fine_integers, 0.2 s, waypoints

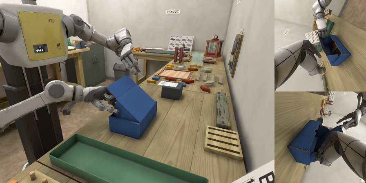R 596 -91 105, 91 5 -42, 0 99 12, 0, tips 16 33 133, 20 45 131, 7 48 67, -11 47 60. L 562 140 200, 64 1 -77, -10 99 -8, 23, tips 14 -23 134, 17 -78 136, 7 -47 80, -11 -43 71. Base. Camera 903 -572 407, -39 84 -37, 90 43 0
59592,-9075,10499,756,20025,1256,0,1574,3262,13274,2009,4451,13083,707,4834,6740,-1109,4676,6010,56205,13978,19952,-1607,24435,-498,2319,1410,-2329,13399,1663,-7836,13555,673,-4701,7995,-1055,-4348,7142,0,0,0

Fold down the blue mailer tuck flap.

59577,-9212,10266,783,20244,1202,7,1775,6868,11672,2601,1669,10990,705,4808,6818,-1100,4693,6028,55818,8975,21540,-1618,24633,-505,2267,1455,-2383,13421,1637,-7740,13553,669,-4713,8018,-1057,-4348,7132,9,8,4
